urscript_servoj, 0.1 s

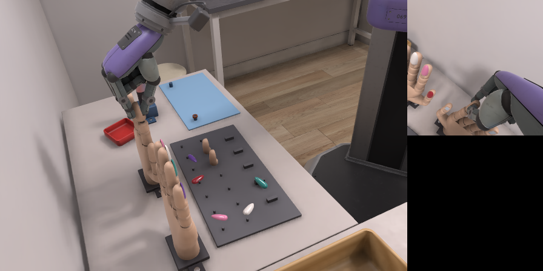R joints 25 96 219 -6 -59 10, 781 -344 997, 0 0 -100, 84 -55 0, 0, tips 16 41 121, 16 62 122, 7 32 70, -8 29 64, -17 31 56. Torso joints 630. Base. Camera 1126 35 1312, -64 -47 -61, -52 85 -11
servoj([0.4375, 1.6680, 0.219, -0.1054, -1.0307, 0.1670])
rq_move(255)
set_thumb([0.016, 0.041, 0.121])
set_index([0.016, 0.062, 0.122])
set_middle([0.007, 0.032, 0.070])
set_ring([-0.008, 0.029, 0.064])
set_little([-0.017, 0.031, 0.056])
set_torso([0.630])
set_base([0.000, 0.000, 0.0000])

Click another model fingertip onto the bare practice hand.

servoj([0.4383, 1.6515, 0.219, -0.1061, -1.0158, 0.1683])
set_thumb([0.018, 0.057, 0.114])
set_index([0.019, 0.045, 0.117])
set_ring([-0.008, 0.029, 0.063])
set_little([-0.016, 0.031, 0.058])
